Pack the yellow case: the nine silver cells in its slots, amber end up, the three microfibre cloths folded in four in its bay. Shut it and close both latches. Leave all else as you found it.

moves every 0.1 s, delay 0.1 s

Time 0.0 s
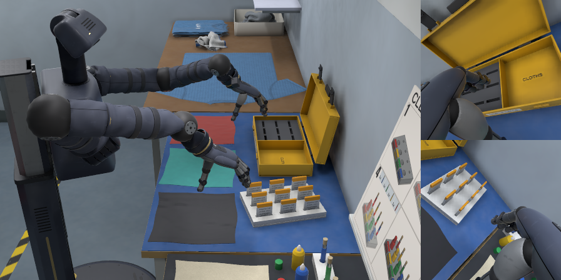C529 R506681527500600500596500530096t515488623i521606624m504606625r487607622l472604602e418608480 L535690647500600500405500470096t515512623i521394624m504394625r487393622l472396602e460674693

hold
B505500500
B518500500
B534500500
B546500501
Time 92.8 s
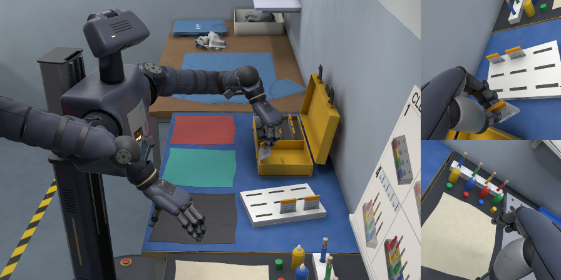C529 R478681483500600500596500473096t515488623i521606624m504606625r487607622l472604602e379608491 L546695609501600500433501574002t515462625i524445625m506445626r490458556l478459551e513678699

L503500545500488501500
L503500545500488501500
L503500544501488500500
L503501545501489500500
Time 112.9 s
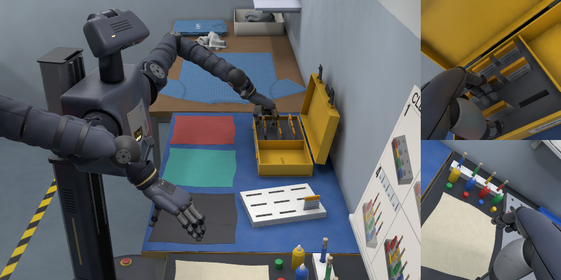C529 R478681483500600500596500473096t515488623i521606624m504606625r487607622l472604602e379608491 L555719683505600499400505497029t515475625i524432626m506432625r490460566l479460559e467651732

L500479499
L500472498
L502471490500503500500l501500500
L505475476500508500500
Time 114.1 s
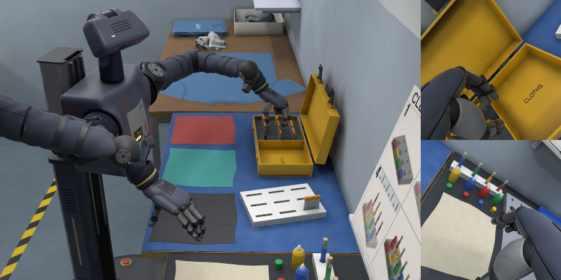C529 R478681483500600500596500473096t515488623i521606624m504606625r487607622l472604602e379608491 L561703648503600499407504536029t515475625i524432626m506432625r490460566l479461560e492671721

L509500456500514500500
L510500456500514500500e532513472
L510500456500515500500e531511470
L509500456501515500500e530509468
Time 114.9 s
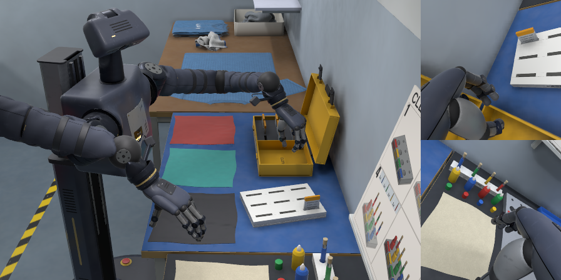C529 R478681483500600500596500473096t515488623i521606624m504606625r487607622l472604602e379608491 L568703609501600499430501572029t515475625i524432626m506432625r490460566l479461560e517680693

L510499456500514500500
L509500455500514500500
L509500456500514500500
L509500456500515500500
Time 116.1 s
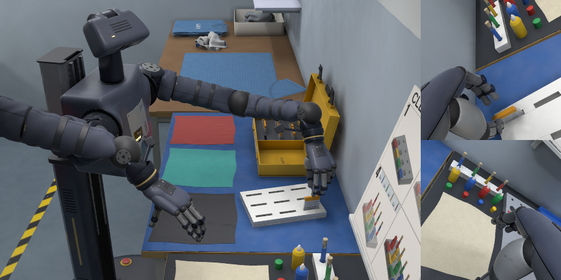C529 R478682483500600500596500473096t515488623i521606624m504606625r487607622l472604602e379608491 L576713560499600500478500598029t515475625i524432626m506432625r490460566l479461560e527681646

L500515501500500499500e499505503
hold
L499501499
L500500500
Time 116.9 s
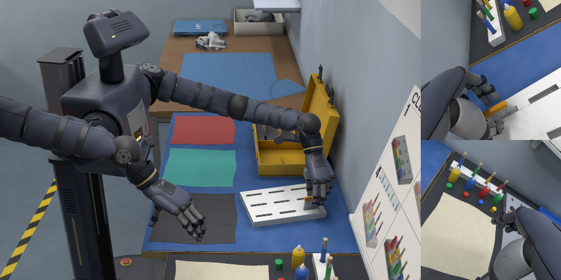C529 R479681483500600500596500473096t515488623i521606624m504606625r487607622l472604602e379608491 L576719560500600500478500598023t515473625i524434626m506434625r490460566l479461560e527683647

Lt500495500i500506500m500505500
Lt500495500i500506500m500505500
Lt500495500i500506500m500505500
Lt500495500i500506500m500505500
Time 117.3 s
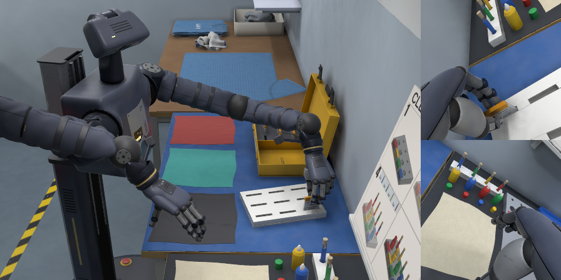C529 R478681483500600500596500473096t515488623i521606624m504606625r487607622l472604602e379608491 L576719560500600500478500598010t515466625i524442626m506441625r490460566l479461560e527683647

Lt500495500i500506500m500505500
Lt500498500m500505500
Lt500497499m500501499
Lt501491497i499504498m500502498r500500499l500500499
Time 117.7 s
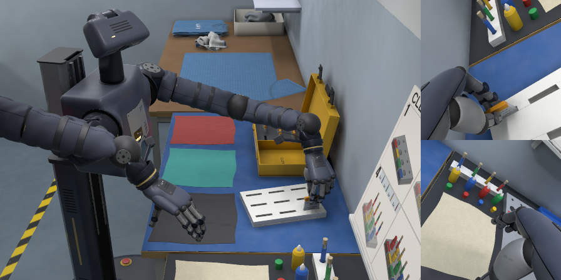C529 R478681483500600500596500473096t515488623i521606624m504606625r487607622l472604602e379608491 L576718560500600500478500598004t515465625i524446627m506445626r490460566l479461560e527683647

Lt502485495i498506497m500504497r500500497l500500497
Lt502484494i498507497m499506497l501500497
Lt502485495r500500497
Li498508497r500500497l501499497
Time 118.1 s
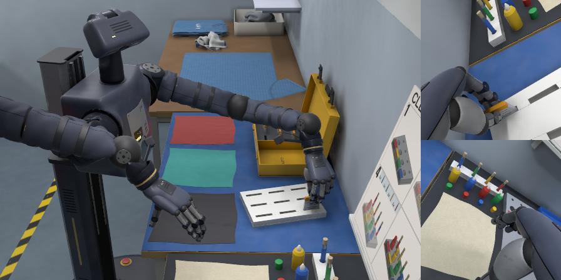C529 R478681483500600500596500473096t515488623i521606624m504606625r487607622l472604602e379608491 L576719560500600500478500598002t515462624i524446626m506444625r490460564l479461557e527683647

hold
Lr500500497
Lr500499497l500500498
hold
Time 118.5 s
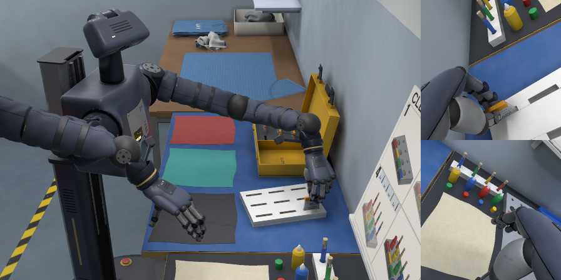C529 R478681483500600500596500473096t515488623i521606624m504606625r487607622l472604602e379608491 L576719560500600500478500598002t515462624i524446626m506444625r490460560l479460554e527683647

L500495500r500499497l500500498
L500488500
L499479500
L499471500r500499498l500499499
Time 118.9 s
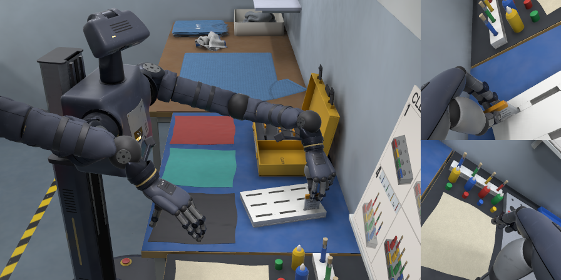C529 R479681483500600500596500473096t515488623i521606624m504606625r487607622l472604602e379608491 L576714560500600500478500598002t515462624i524446626m506444625r490459557l479460552e528681647

L500463501
L499458503500499500500
L497461512500495500500
L494473527500490500500
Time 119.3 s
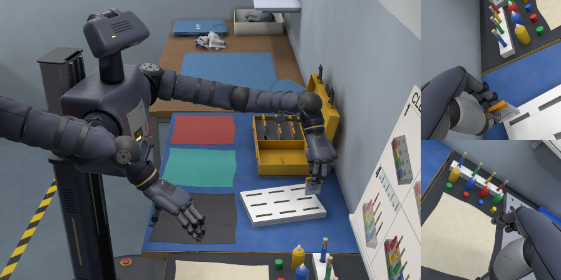C529 R478682483500600500596500473096t515488623i521606624m504606625r487607622l472604602e379608491 L576698562500600500475500597002t515462624i524446626m506444625r490458556l478459551e529674648

L491486539500487500500e498499542
L489495544500485501500
L489500545500484501500
L489502545500484501500
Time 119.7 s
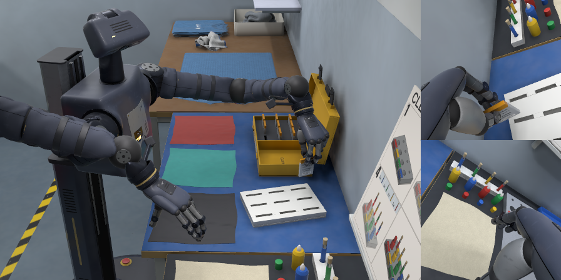C529 R479681483500600500596500473096t515488623i521606624m504606625r487607622l472604602e379608491 L572694583500600499452501588002t515462624i524446626m506444625r490458556l478459551e528675668

L489501544500484500500
L488501545501484500500
L488501545501484501500
L489501545500484501500
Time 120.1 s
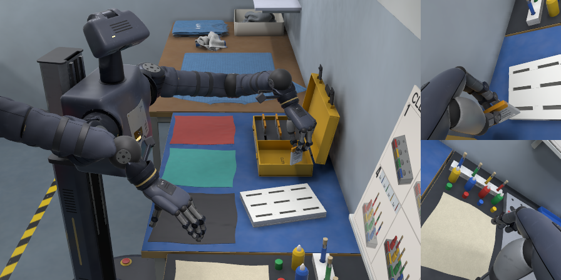C529 R478681483500600500596500473096t515488623i521606624m504606625r487607622l472604602e379608491 L568694602501600500432501574002t515462624i524446626m506444625r490458556l478459551e522677686

L489501545500484500500
L489501545500484500500
L489501544500484501500e476492534
L489501544501485501500
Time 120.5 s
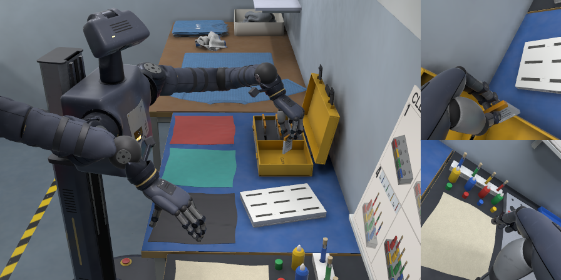C529 R478681483500600500596500473096t515488623i521606624m504606625r487607622l472604602e379608491 L564695619501600499418501557002t515462624i524446626m506444625r490458556l478459551e512675702

L489500544501485500500
L489501545500484500500
L489501545500484501500
L488501545500484501500
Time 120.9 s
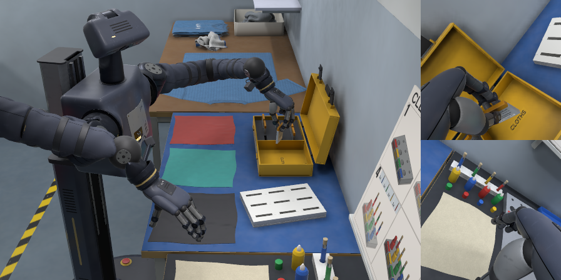C529 R478681483500600500596500473096t515488623i521606624m504606625r487607622l472604602e379608491 L560696639501600499407501537002t515462624i524446626m506444625r490458556l478459551e499671716

L488501544500484500500t501486496i498509497r500499500l500499499
L489501544501484500500
L489502544501484500500
L489506543500484500500
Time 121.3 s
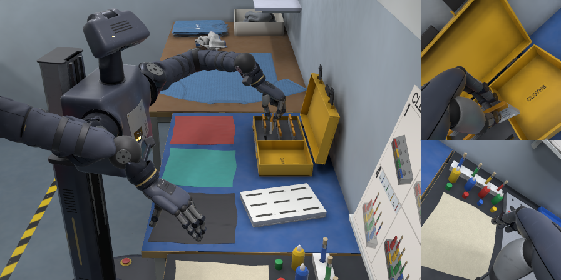C529 R478681483500600500596500473096t515488623i521606624m504606625r487607622l472604602e379608491 L556697661501600500401501510002t514463625i524446626m506444625r490457556l478458551e485664726

L492515535500488501500
L495524521500493501500
L498528509
L500524502501499500500
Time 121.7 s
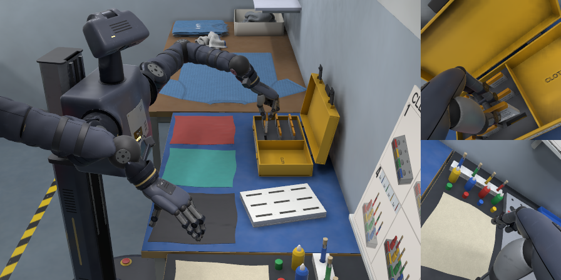C529 R478681483500600500596500473096t515488623i521606624m504606625r487607622l472604602e379608491 L554707669500600500400500501002t514463625i524446626m506444625r490457556l478458551e476658730

L500515500
L499507499
L500501500
hold
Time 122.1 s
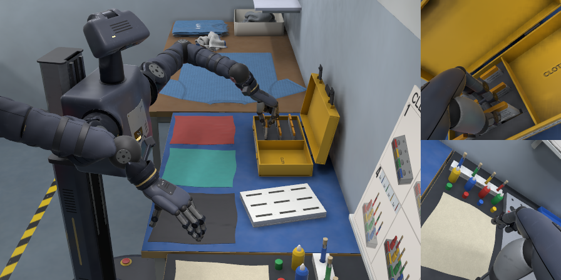C529 R478681483500600500596500473096t515488623i521606624m504606625r487607622l472604602e379608491 L554709669500600500400500501002t514463625i524446626m506444625r490457556l478458551e476659730

hold
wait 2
L500502500499497499500
L500504500498495499500
L500505500499496499500
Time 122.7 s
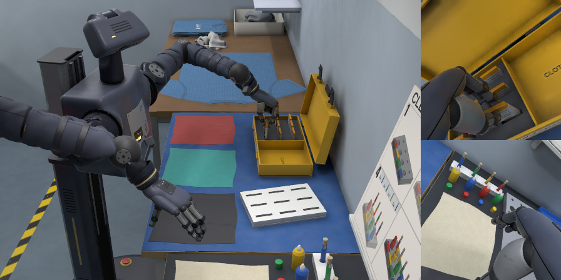C529 R478681483500600500596500473096t515488623i521606624m504606625r487607622l472604602e379608491 L554710669501600499400501498002t514463625i524446626m506444625r490457556l478458551e476659730

L500505500
L499505500500499500500
L499505500
L500506500
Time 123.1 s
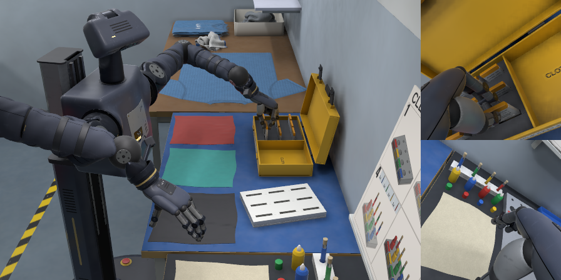C529 R478681483500600500596500473096t515488623i521606624m504606625r487607622l472604602e379608491 L554712669502600499400502495002t514463625i524446626m506444625r490457556l478458551e476659730

L500505500
L500505500
L500505500
L500505500
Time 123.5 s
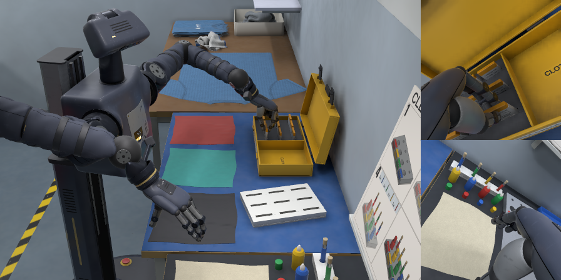C529 R478681483500600500596500473096t515488623i521606624m504606625r487607622l472604602e379608491 L554714669502600499400502495002t514463625i524446626m506444625r490457556l478458551e476660730

L500505500
L500505500t503486495m500506498
L500505500
L500505500
